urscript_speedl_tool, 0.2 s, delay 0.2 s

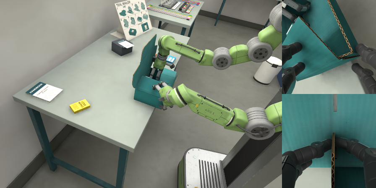R 190 688 993, -5 99 10, -38 7 -92, 0, tips 18 1 139, 18 14 144, -18 75 147, -18 -38 146. L 188 623 728, -14 67 73, 45 70 -56, 83, tips 19 49 146, 18 -50 147, -18 -49 146, -18 48 147. Base. Camera 1506, 9 65 76, 99 -13 0

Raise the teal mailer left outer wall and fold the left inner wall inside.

speedl(in_tool([0.001, 0.001, 0.002, 0.00, 0.00, 0.00]), a=5) # right
rq_move(255) # right
set_thumb([0.000, 0.000, 0.000]) # right
set_index([0.000, 0.000, 0.000]) # right
set_middle([0.000, 0.000, 0.000]) # right
set_ring([0.000, 0.000, 0.000]) # right
speedl(in_tool([0.000, 0.000, 0.000, 0.00, 0.00, 0.00]), a=5) # left
rq_move(119) # left
set_thumb([0.000, 0.000, 0.000]) # left
set_index([0.000, 0.006, -0.001]) # left
set_middle([0.000, 0.000, 0.000]) # left
set_ring([0.000, 0.000, 0.000]) # left
set_base([0.000, 0.000, 0.00])
